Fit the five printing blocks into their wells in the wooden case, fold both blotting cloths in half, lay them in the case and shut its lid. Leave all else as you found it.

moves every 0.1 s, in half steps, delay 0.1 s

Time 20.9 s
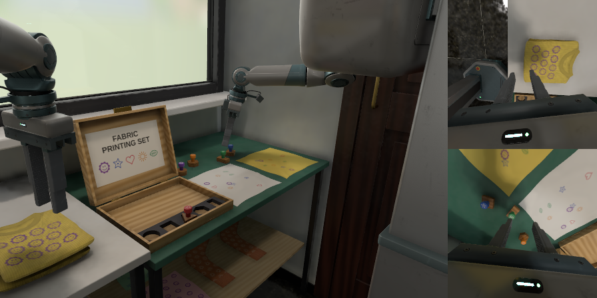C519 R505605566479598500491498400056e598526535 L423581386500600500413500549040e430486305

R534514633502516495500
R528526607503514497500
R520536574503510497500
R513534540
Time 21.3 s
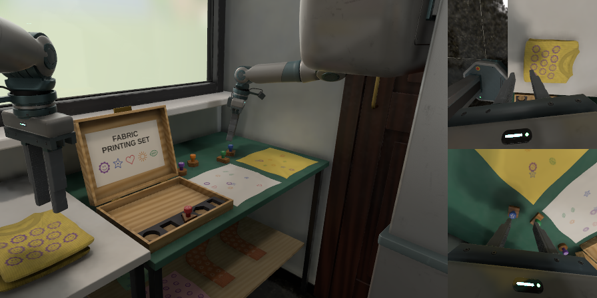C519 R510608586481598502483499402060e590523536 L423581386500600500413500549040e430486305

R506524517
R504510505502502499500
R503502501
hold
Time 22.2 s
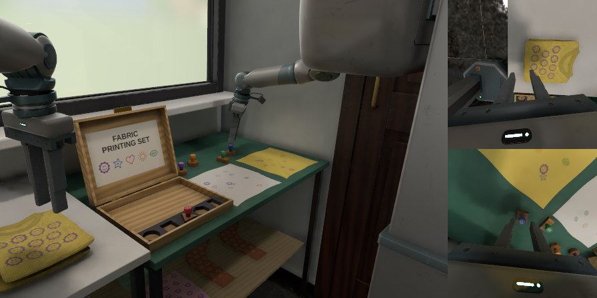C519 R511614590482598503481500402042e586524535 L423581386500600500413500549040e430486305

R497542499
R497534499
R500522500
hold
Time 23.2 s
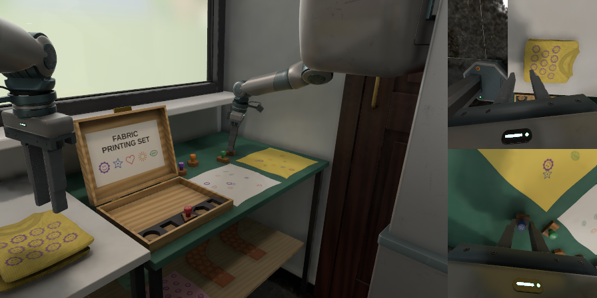C519 R510622590483598504481500402036e580526533 L423581386500600500413500549040e430486305

hold
hold
R504486499
R504464499498502501500
R502434495498504501500
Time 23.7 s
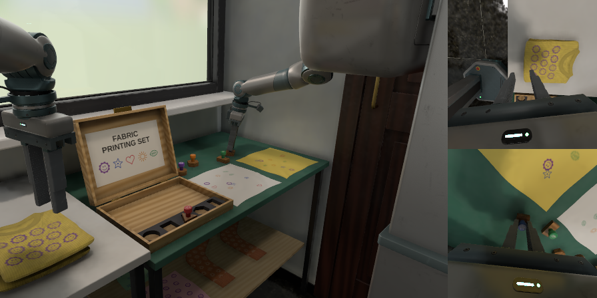C519 R510620590483598504481500402022e581526533 L423581386500600500413500549040e430486305

R499402485498506501500
R491394461500508500500e555476526
R482406425500510500500
R474436392500512500500
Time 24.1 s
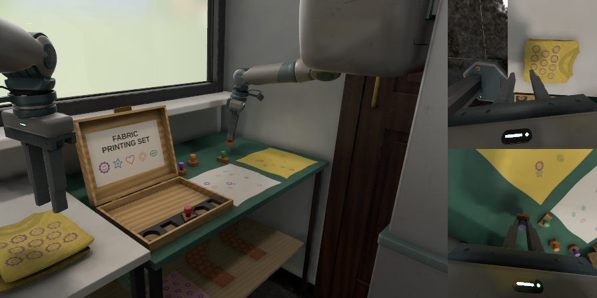C519 R509605586483598505477501403022e591523537 L423581386500600500413500549040e430486305

R466466367497512499500
R463486358497512499500
R461494354498512501500
R461498354498512501500
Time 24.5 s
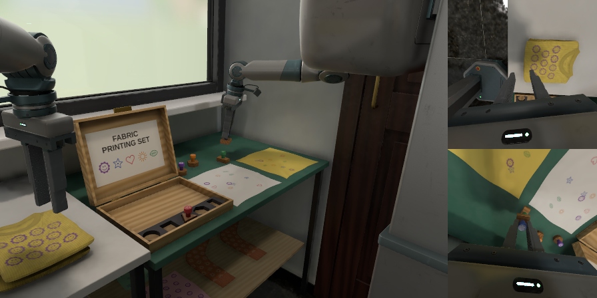C519 R503601565484599506470501405022e595527534 L423581386500600500413500549040e430486305

R461500354498512501500
R461500354498512501500
R461500352498512501500
R459498355500512500500
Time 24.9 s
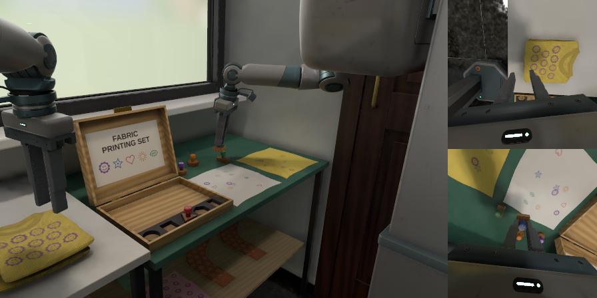C519 R496601542484598506464500407022e592533529 L423581386500600500413500549040e430486305

R461498354500512500500
R459498355500512500500e449538455
R461500354498514501500
R462498356498514501500
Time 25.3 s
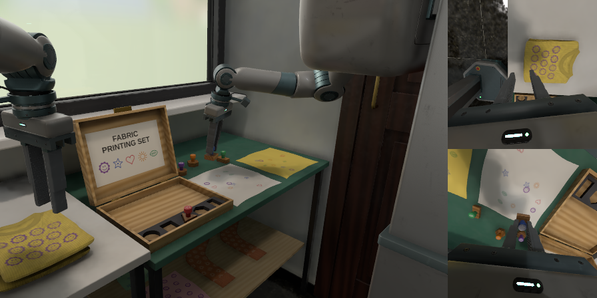C519 R490601519484598508457500410022e585540522 L423581386500600500413500549040e430486305

R462498356498512501500
R462498356500512500500
R461498354500512500500
R461498354500512500500
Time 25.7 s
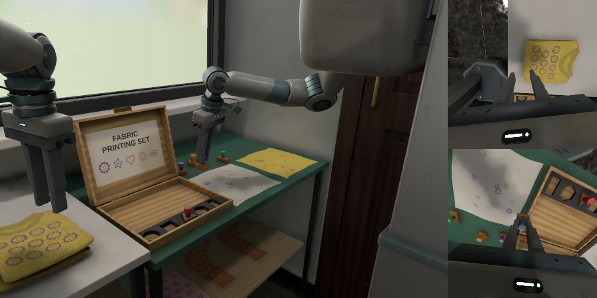C519 R483602496485598508451500413022e575546511 L423581386500600500413500549040e430486305

R462498356500512500500
R463498354500512500500
R464498355500512500500e427524410
R461498354498512501500e427518406
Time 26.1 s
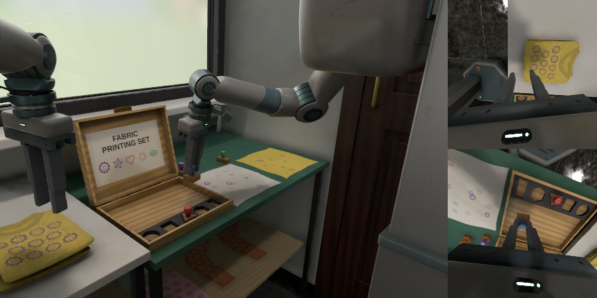C519 R477602473486599510445500416022e564552498 L423581386500600500413500549040e430486305

R462498356498512501500e429514403
R463502360498512501500e433512399
R465510370501512502500e442510398
R470524389501512502500e455508410
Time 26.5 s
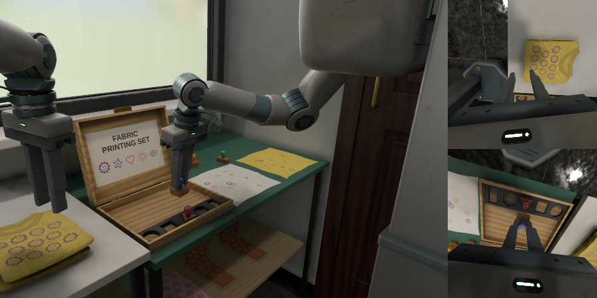C519 R471602451487599510440500420022e554554482 L423581386500600500413500549040e430486305

R479540416
R488550447498506501500
R495552470498504501500
R501542485
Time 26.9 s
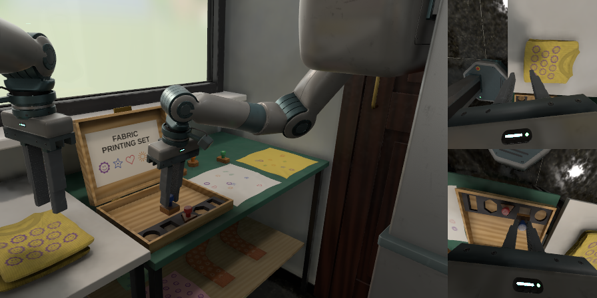C519 R467609440487599511436500423022e551555473 L423581385500600500413500549040e430486305

R502526495
hold
hold
hold
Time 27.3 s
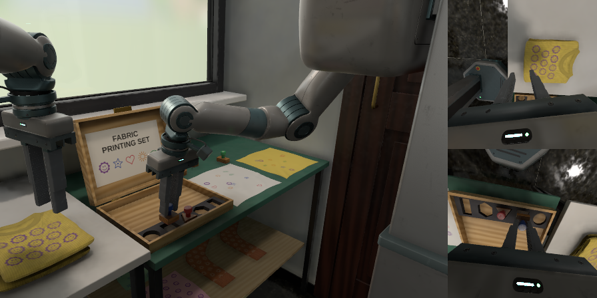C519 R467613440487599511436500423022e552556471 L423581386500600500413500549040e430486305

hold
R502500499
R502504499
R503510501
R503512501
R503514501
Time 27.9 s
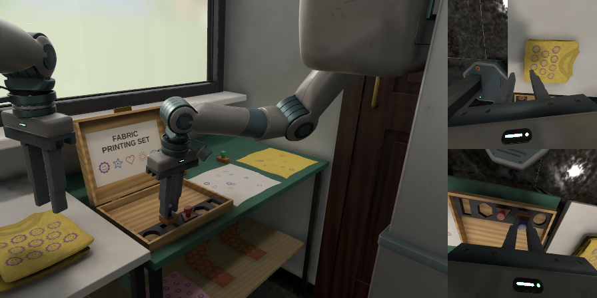C519 R467614440487599511436500423022e552556471 L423581386500600500413500549040e430486305

R503512501501502502500
R503514501
R503514501
R504514499500500500500
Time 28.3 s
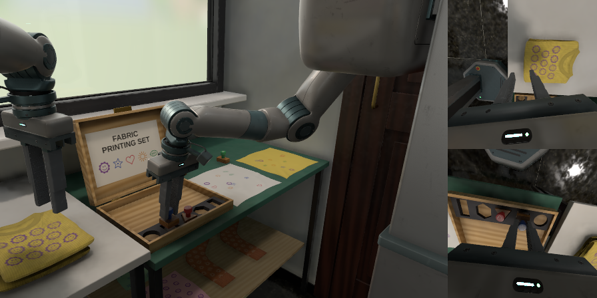C519 R467616440487598511435500424022e553557471 L423581386500600500413500549040e430486305

R502512499
R502512499
R502512499
R502512499
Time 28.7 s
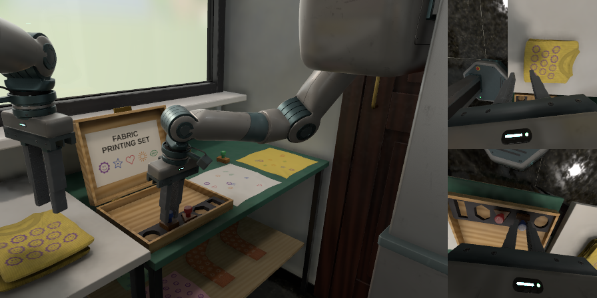C519 R467619440487599511436500424022e553557470 L423581386500600500413500549040e430486305

R503512501
R503510501
R502498499
hold
